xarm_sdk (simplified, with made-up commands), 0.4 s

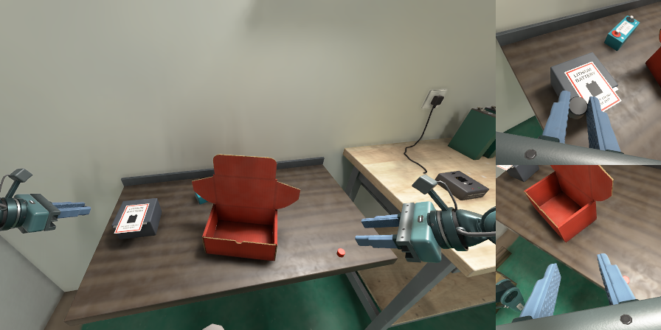R 360 -309 231, 53 53 -66, 71 -70 1, 45. L 572 382 183, 60 -50 -62, -64 -77 -1, 21. Base. Head -8 36. Camera 115 -13 616, 80 -12 -59, -14 -99 0
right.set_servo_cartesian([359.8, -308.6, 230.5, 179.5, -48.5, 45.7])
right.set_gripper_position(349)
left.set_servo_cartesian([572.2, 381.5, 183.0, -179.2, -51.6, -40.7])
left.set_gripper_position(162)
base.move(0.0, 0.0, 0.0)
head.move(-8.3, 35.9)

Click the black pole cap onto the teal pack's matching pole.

right.set_servo_cartesian([360.3, -308.5, 230.4, 179.5, -48.5, 45.7])
left.set_servo_cartesian([572.7, 381.6, 182.5, -179.3, -51.6, -40.6])
left.set_gripper_position(0)
base.move(20.4, 25.3, -9.5)
